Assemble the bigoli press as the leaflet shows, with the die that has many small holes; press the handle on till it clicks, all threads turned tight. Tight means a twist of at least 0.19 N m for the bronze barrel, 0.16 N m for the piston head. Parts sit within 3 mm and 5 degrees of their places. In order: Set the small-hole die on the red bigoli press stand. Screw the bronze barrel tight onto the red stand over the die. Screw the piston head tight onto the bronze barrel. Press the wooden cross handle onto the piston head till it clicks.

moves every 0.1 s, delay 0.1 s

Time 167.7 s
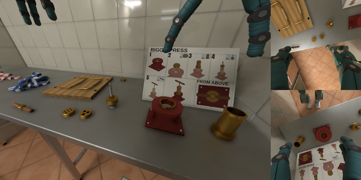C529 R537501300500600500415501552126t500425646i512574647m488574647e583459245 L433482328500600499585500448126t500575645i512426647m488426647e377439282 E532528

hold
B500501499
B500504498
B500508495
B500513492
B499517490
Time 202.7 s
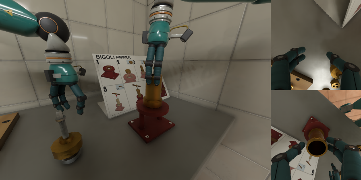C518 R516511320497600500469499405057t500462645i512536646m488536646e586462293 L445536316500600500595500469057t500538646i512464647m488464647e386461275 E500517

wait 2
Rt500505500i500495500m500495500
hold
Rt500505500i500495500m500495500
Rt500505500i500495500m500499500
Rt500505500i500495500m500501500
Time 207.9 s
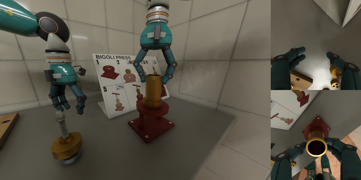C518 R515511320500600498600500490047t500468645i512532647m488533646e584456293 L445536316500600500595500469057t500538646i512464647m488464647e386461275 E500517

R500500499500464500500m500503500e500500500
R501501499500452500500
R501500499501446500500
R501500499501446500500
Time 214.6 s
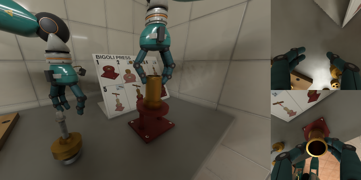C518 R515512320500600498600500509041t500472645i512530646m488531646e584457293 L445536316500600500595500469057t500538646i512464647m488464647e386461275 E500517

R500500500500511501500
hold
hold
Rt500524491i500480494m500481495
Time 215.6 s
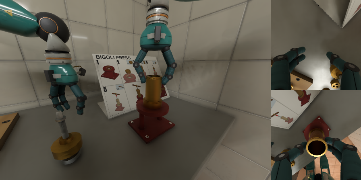C518 R515512320500600498600500495047t500469645i512533647m488534647e584457293 L445536316500600500595500469057t500538646i512464647m488464647e386461275 E500517

R501500499501450500500t500495500i500503500m500502500e500500500
R501500498501445500500
R501500499500443500500
R501500499500443500500
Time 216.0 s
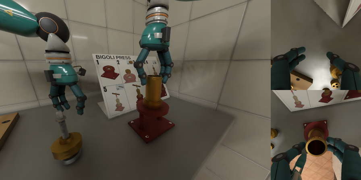C518 R515512320501600499581500559056t500463645i512536647m488537647e584458293 L445536316500600500595500469057t500538646i512464647m488464647e386461275 E500517

R502500500501443500500e502501500
R502500500501443500500
R501500500501443500500
R501500500500443500500
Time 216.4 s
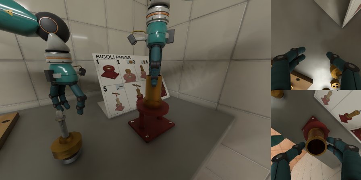C518 R516512320502600500509499600056t500463645i512536647m488537647e585458293 L445536316500600500595500469057t500538646i512464647m488464647e386461275 E500517

R501500500500443499500e501500499
R501500500501443499500
R500500501501443500500
R501502500500444500500
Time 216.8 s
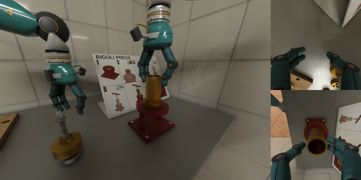C518 R516512320501600502431499573056t500463645i512536647m488537647e585460293 L445536316500600500595500469057t500538646i512464647m488464647e386461275 E500517

R501499501500443500500e503500499
R500499501501443500500
R500500501501443500500
R500501501501443500500
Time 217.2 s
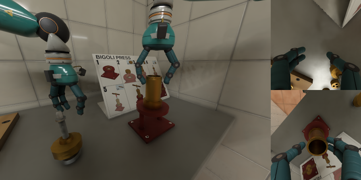C518 R517512320499600503400499497056t500463645i512536647m488537647e586461293 L445536316500600500595500469057t500538646i512464647m488464647e386461275 E500517

R500500501501443500500e500501500
R499500501500443499500
R499499501501445499500
R499500500500455500500
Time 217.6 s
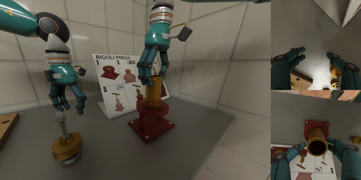C518 R516512320498600501436500423056t500463645i512536647m488537647e587462293 L445536316500600500595500469057t500538646i512464647m488464647e386461275 E500517

R500500500500468500500
R500500500500482500500
hold
hold
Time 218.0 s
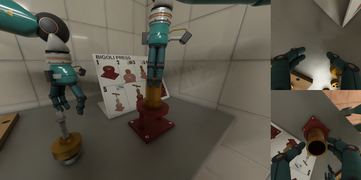C518 R516512320497600500481500402056t500463645i512536647m488537647e586463293 L445536316500600500595500469057t500538646i512464647m488464647e386461275 E500517

hold
Rt500505500i500495500m500495500
hold
Ri500495500m500495500
Rt500504500i500495500m500495500
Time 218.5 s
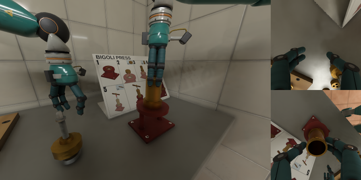C518 R516512320497600500481500402048t500467645i512532647m488533647e586463293 L445536316500600500595500469057t500538646i512464647m488464647e386461275 E500517

Rt500504500i500495500m500495500
Rt500504500i500501500m500501500
Rt500505499i500495499m500495499
Rt500518495i500485496m500485496
Rt500528490i500476493m500476493
Rt500530488i500474492m500474492
R500500500500506500500t500531487i500474492m500473492
R500500500500516500500e501496500
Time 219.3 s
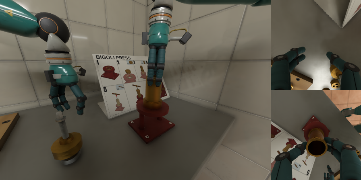C518 R516512320497600500480500402041t500471645i512529646m488530646e586463293 L445536316500600500595500469057t500538646i512464647m488464647e386461275 E500517

R501500500500530500500m500474492
R501500499500543500500
R501500499500551500500
R501500499499554500500
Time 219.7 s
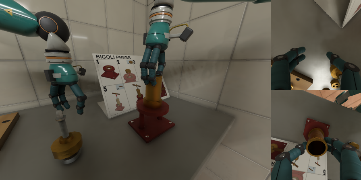C518 R516512320498600502435500424041t500471645i512529646m488530646e587462293 L445536316500600500595500469057t500538646i512464647m488464647e386461275 E500517

R500500499499554500500e501495499
R500500499500553500500
R500500499500554500500
R500500499499554500500
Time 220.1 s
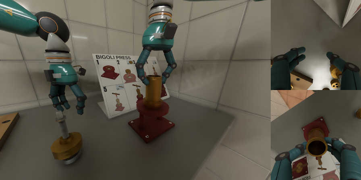C518 R516512320499600503400500493041t500472645i512529646m488530646e587461293 L445536316500600500595500469057t500538646i512464647m488464647e386461275 E500517

R500500499499554500500
R499500499500554500500e499496500
R499500499500554500500
R499500499499554501500
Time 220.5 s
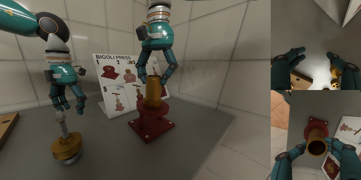C518 R516512319501600503426499567041t500472645i512529646m488530646e585460293 L445536316500600500595500469057t500538646i512464647m488464647e386461275 E500517

R499500500499554501500
R499500500499554500500e498496500
R499500500500554500500
R499500500500554500500
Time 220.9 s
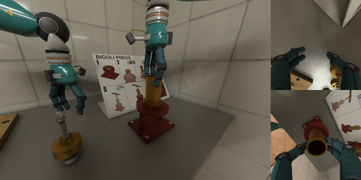C518 R515513319502600500497500600041t500472645i512529646m488530646e584459293 L445536316500600500595500469057t500538646i512464647m488464647e386461275 E500517

R499500500499554500500
R500500500499554500500
R500500500499550500500e500496500
R500500500500544501500
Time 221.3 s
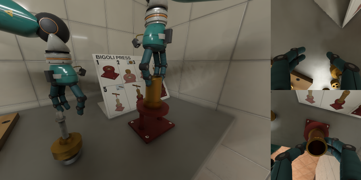C518 R515513319502600499562500578041t500472645i512529646m488530646e583459293 L445536316500600500595500469057t500538646i512464647m488464647e386461275 E500517

R500500500500534501500
R500500500500522500500
R500500500499513500500
hold
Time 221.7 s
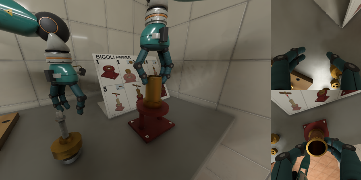C518 R515512320501600499593499538041t500471645i512529646m488531646e584458293 L445536316500600500595500469057t500538646i512464647m488464647e386461275 E500517

hold
hold
Rt500516495i500487497m500486497 L500495500t500495500i500505500m500505500
Rt500501500i500500501m500499500 L500490500
Rt500499500i500502500m500501500 L500488500t500494500i500505500m500505500
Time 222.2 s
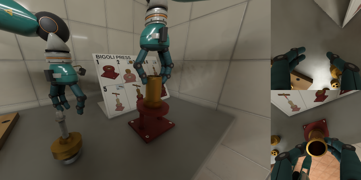C518 R515512320501600498593500536042t500471645i512529646m488531646e583458293 L445535316500600500595500469055t500537646i512465647m488464647e386461274 E500517

R501499498t500498500i500503500m500502500 L500489499t500498500i500501500m500501500
R500495498t500497500i500503500m500503500 Lt500494499i500505499m500504499
R500487499t500492500i500507500m500507500 L500498500t500498500i500502500m500503500
R499475500t500485500i500516499m500513500 Lt500494498i500505499m500505499
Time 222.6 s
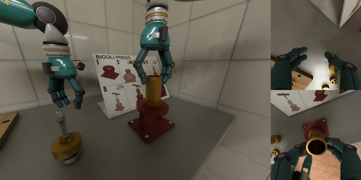C518 R515512320501600498594500534048t500468645i512533647m488534647e584457293 L445531316500600500595500469045t500531646i512469647m488469647e386459274 E500517

R496467498i500514499m500511500 Lt500501500i500501500m500501500
R480473489501500500500t500492500i500508500 Li500499500
R463485480i500502500m500502500e472487505
R454496476501500500500i500499500 Li500499500
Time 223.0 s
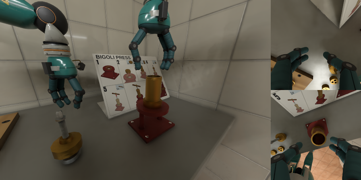C518 R512500318501600498594500534075t500454645i512547646m488545647e580452293 L445531316500600500595500469040t500529645i512472646m488472646e386459274 E500517

R454504476i500499500
R462511479501500501500
R470514483
R481514489
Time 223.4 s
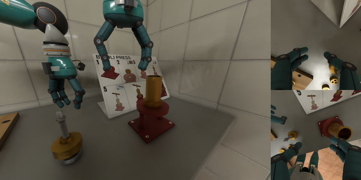C518 R493501308500600500594500534076t500453645i512546647m488546647e566450296 L445531316500600500595500469042t500530645i512471647m488472646e386459274 E500517

R491512495
R497506499
hold
R500500500
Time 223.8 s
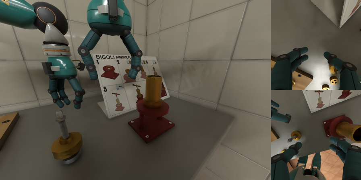C518 R488506305500600500594500534076t500453645i512546647m488546647e561453296 L445531316500600500595500469042t500530645i512471647m488472646e386459274 E500517

hold
B499500501
B495500507
B488500519
B478500533
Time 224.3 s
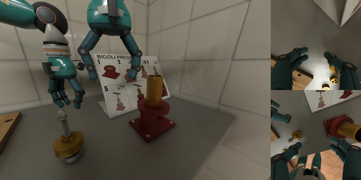C518 R488506305500600500594500534076t500453645i512546647m488546647e562453296 L445531316500600500595500469042t500530645i512471647m488472646e386459275 E500517

B469500546
B462500556
B456500564
B452499571
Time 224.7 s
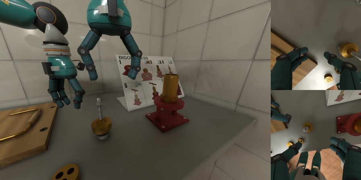C518 R488506305500600500594500534076t500453645i512546647m488546647e564453297 L445531316500600500595500469042t500530645i512471647m488472646e388459279 E500517

B451499573
B450499574
B451499573
B454499568
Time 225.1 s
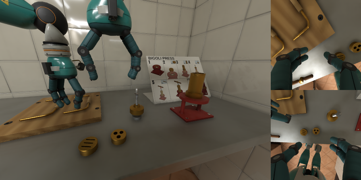C518 R488506305500600500594500534076t500453645i512546647m488546647e564453297 L445531316500600500595500469042t500530645i512471647m488472646e388459280 E500517

B459499561
B466500552
B474500540
B482500527
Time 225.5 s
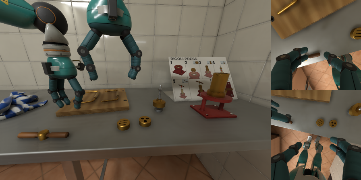C518 R488506305500600500594500534076t500453645i512546647m488546647e563453297 L445531317500600500595500469042t500530645i512471647m488472646e387459278 E500517

B492500513
hold
hold
hold
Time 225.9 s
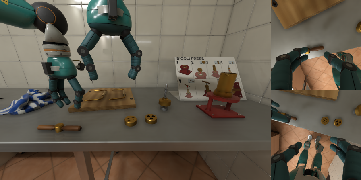C518 R488506305500600500594500534076t500453645i512546647m488546647e561453296 L445531316500600500595500469042t500530645i512471647m488472646e386459274 E500517

hold
hold
hold
hold
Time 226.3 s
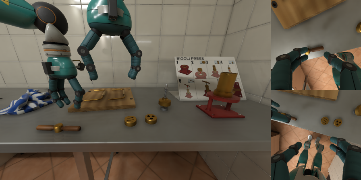C518 R488506305500600500594500534076t500453645i512546647m488546647e562453297 L445531316500600500595500469042t500530645i512471647m488472646e386459274 E500517

L498501500500505500500
L496501498500511500500
L492502496500520500500
L488503496500529500500
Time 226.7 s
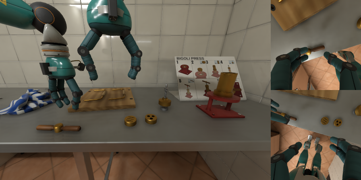C518 R488506305500600500594500534076t500453645i512546647m488546647e562453296 L444531316500600500591500459042t500530645i512471647m488472646e385459274 E500517

L485506495500537500500
L485507494500542500500
L485510494500544500500
L487512496500544501500e493500492
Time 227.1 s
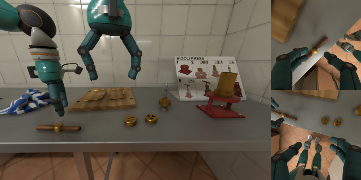C518 R488506305500600500594500534076t500453645i512546647m488546647e562453296 L438534314500600500555500416042t500530645i512471647m488472646e381460269 E500517

L490513497500539501500
L494511498500532500500
L497510498499522500500
L499507500500513500500
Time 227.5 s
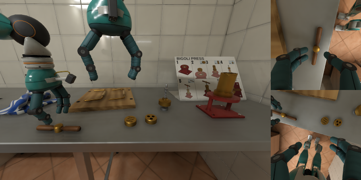C518 R488506305500600500594500534076t500453645i512546647m488546647e562453296 L434539312500600500505500400042t500530645i512471647m488472646e379461267 E500517

L500504500500506500500
hold
hold
L500510499
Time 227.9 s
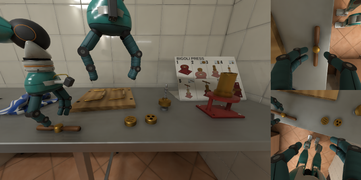C518 R488506305500600500594500534076t500453645i512546647m488546647e561453296 L434541312500600500497500400042t500530645i512471647m488472646e379462267 E500517

L500520498
L500524497500500501500
L499521498
L500513498
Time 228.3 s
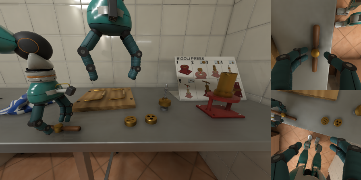C518 R488506305500600500594500534076t500453645i512546647m488546647e562453296 L434549311499600500497500400042t500530645i512471647m488472646e379465268 E500517

hold
hold
hold
Lt500495500i500505500m500504500
hold
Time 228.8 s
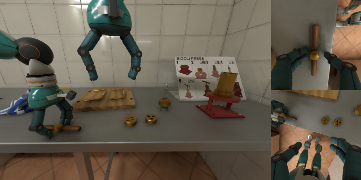C518 R488506305500600500594500534076t500453645i512546647m488546647e561453296 L434551311499600500497500400042t500530645i512471647m488472646e379467268 E500517

Lt500495500i500505500m500504500
Lt500495500i500505500m500504500
Lt500495500i500505500m500504500
Lt500495500i500505500m500504500
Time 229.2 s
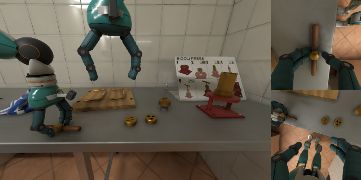C518 R488506305500600500594500534076t500453645i512546647m488546647e561453296 L434551311499600500497500400029t500523645i512478646m488477646e379467268 E500517

Lt500495500i500505500m500504500
Lt500495500i500505500m500504500
Lt500495500i500505500m500504500
Lt500499500i500501500m500504500
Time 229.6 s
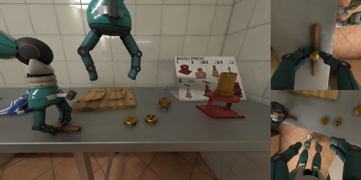C518 R488506305500600500594500534076t500453645i512546647m488546647e561453296 L434551311499600500497500400018t500518646i512483647m488481646e379467268 E500517

Lt500497499i500502499m500501500
Lt500493497i500506498m500504499
Lt500488495i500509497m500507497
Lt500488495i500509497m500508497
R502500502500498500500 L500496500i500510497m500509497
